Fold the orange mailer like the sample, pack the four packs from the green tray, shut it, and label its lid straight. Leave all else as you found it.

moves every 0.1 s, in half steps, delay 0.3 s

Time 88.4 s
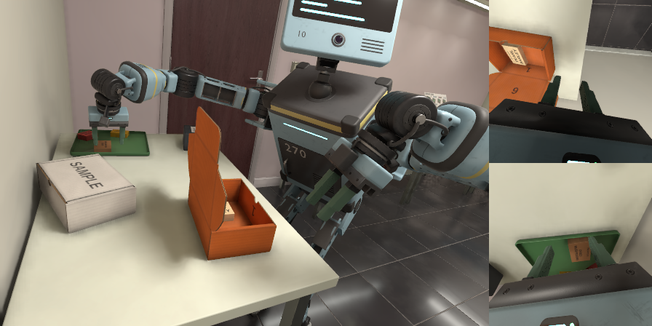C522 R398593478485595527413500452067e449541528 L542564363454589496522508403038e641537371

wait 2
R501484490500492502540
R499466476501482506540
R499454458499474510539
R499450444497470510500e511468474
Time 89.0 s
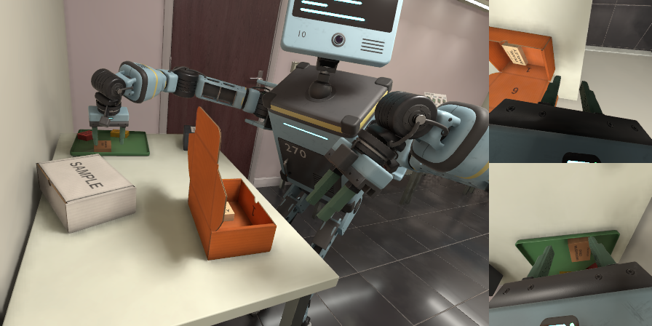C522 R398593478485595527413500451067e449541528 L542564363454589496522508403038e641537371

R498462442499470510500e512472470
R497476444499468510500e509486475
R495488444497468510500
R492494442498468512500
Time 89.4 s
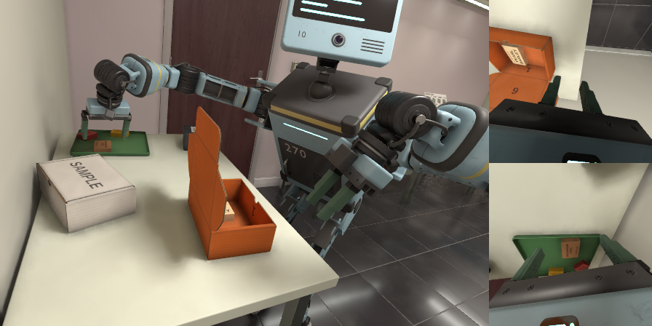C522 R398585471476594524421496439107e451536524 L542564363454589496522508403038e641537371

R493498434500468512500
R493500430499470510500
R492500426497470510500
R492500426497468510500
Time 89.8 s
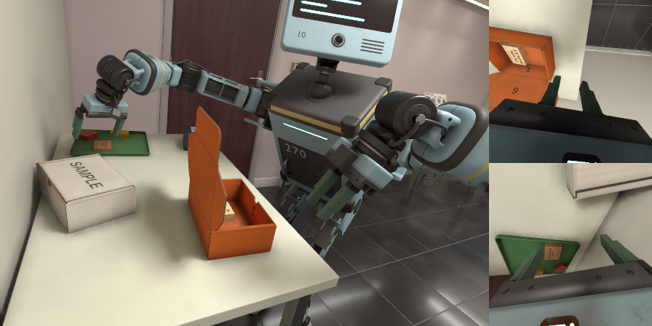C522 R397580457462591514441488420110e452534518 L542564363454589496522508403038e641537371

R493502428497468510500
R493502430498470512500
R492500442499476510500
R495500458499482506500
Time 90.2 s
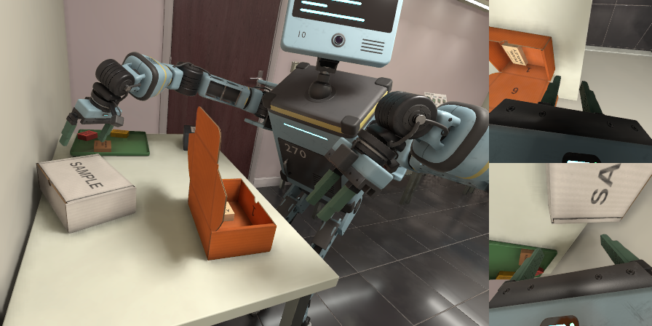C522 R395580441453588504463484409110e455535509 L542564363454589496522508403038e641537371

R497500478499490504500
hold
hold
hold
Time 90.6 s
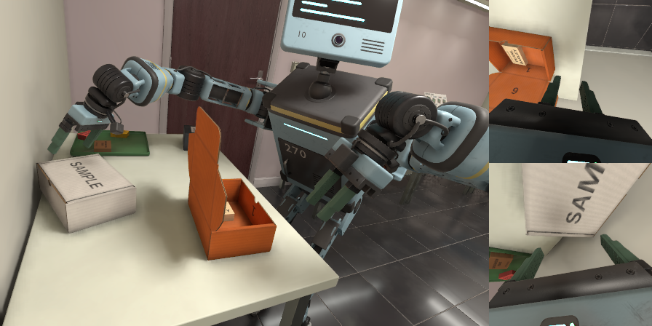C522 R394580428447585493482481403110e458537501 L542564363454589496522508403038e641537371

hold
R500520502500500498500
R498540502
R498544502
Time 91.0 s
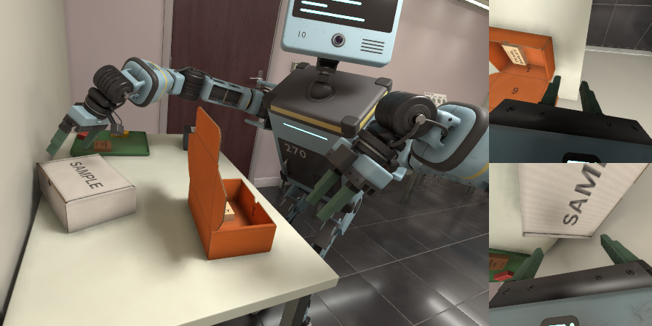C522 R394580427447584492484481403110e458537501 L542564363454589496522508403038e641537371

R500534500
R502524500
R502518500
R500510500
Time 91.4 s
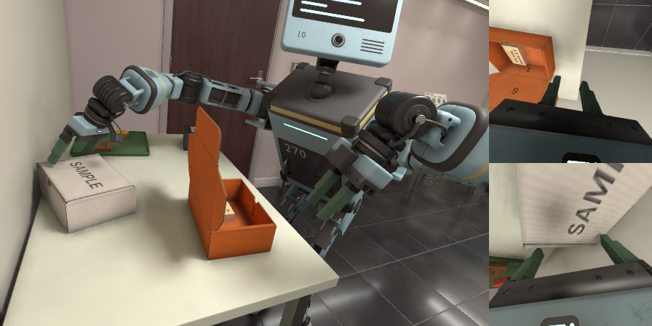C522 R394588428447585492483481403110e457540501 L542564363454589497522508403038e641537371

hold
hold
R508508511500508498500
R517508524499518496500
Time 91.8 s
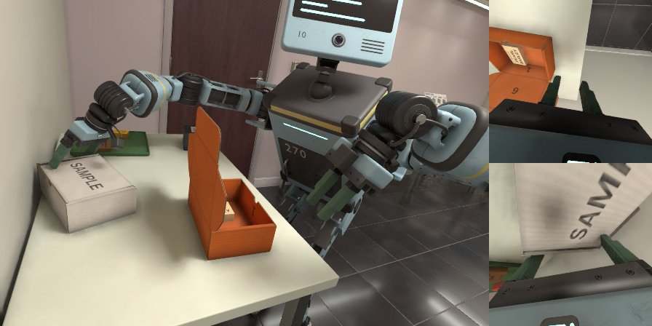C522 R394590428447584492483480403110e457542502 L542564363454589496522508403038e641537371

R525508539501528492500
R530508546501534490500
R532508546499538490500
R534508544499538492500
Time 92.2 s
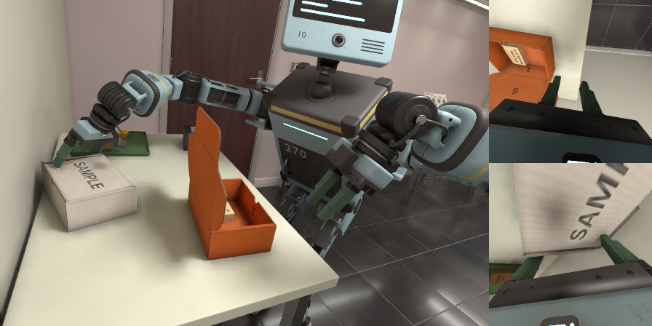C522 R396590431448585495475479406110e456541504 L542564363454589496522508403038e641537371

R534508544499538492500
R535508540499538490500
R535508538499538490500
R533508536499536490500
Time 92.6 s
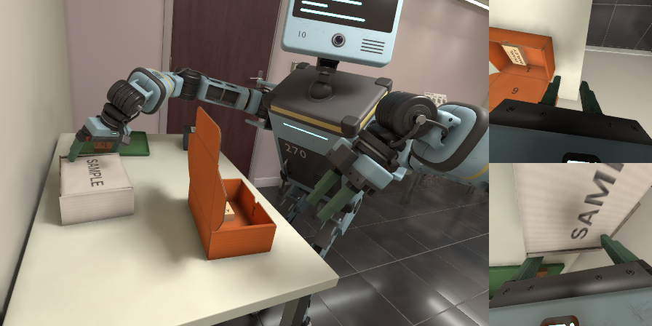C522 R403591439452588504452478415110e454539510 L542564363454589497522508403038e641537371

R531506534497534492500
R532506532497532492500
R532506528497532492500
R533506524495534493500e497496510
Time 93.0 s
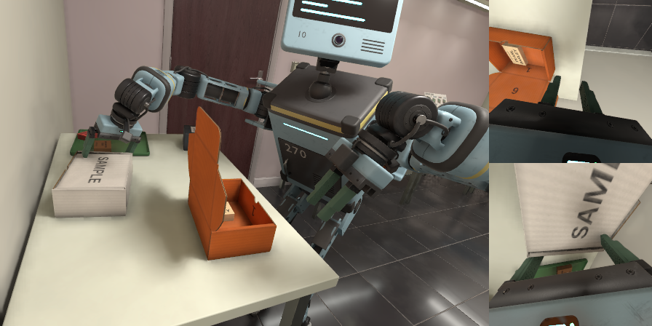C522 R411591447460590513428477435110e452539514 L542564363454589497522508403038e641537371

R533508522495534493500e498496516
R531506522495534493500
R529506518495534495500
R528508514493534495500
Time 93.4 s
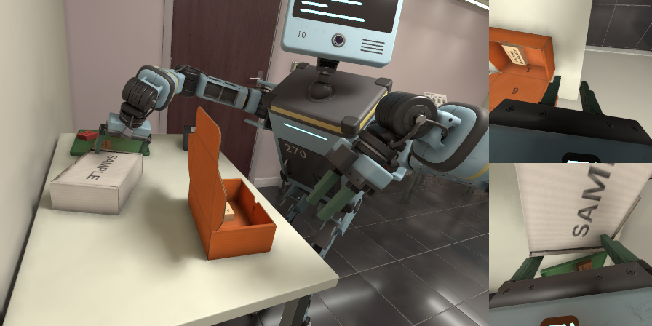C522 R418591452466593517414477455110e451538519 L542564363454589497522508403038e641537371

R528506512493534495500
R526506511493534495500
R525506507494532497500
R525506505494532497500
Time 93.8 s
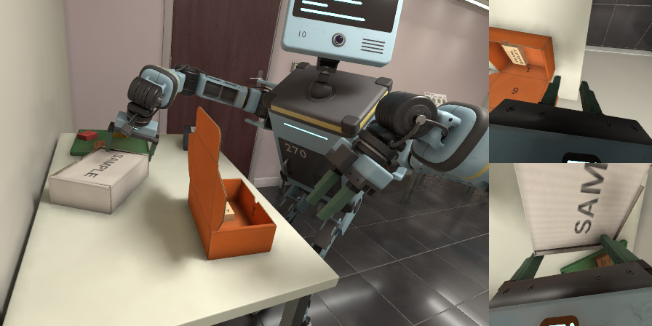C522 R424591456473594519405477479110e451538522 L542564363454589497522508403038e641537371

R523506503494532497500
R520506501494534497500
R520506497492534499500
R518506496492534499500
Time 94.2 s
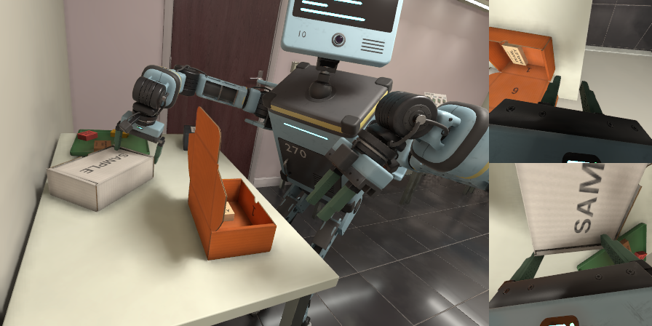C522 R429591457478596519403477504110e450538523 L542564363454589496522508403038e641537371

R515506492492532499500
R515506490494532501500
R511506491494526501500e501498496
R507506493496520499500e501498496
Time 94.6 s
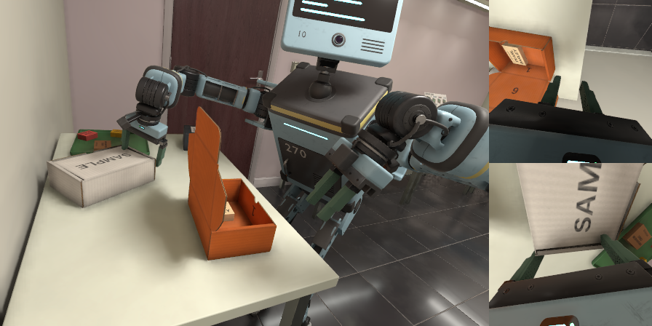C522 R433592456481597518406477526110e450539524 L542564363454589496522508403038e641537371

R503506496498512498500e502498498
hold
hold
hold
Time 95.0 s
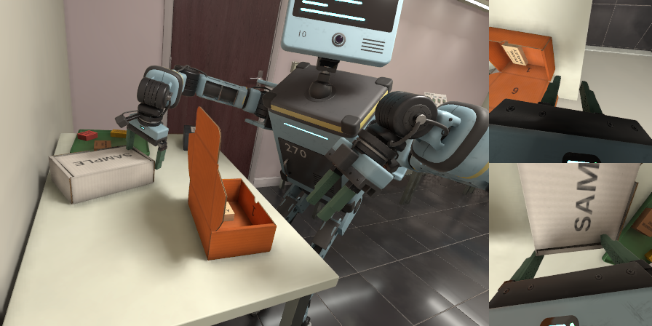C522 R435592454483597517414477545110e450538522 L542564363454589496522508403038e641537371

R508504499497510496500
R516504498497522496500
R518506498500524498500
R514504498500520498500
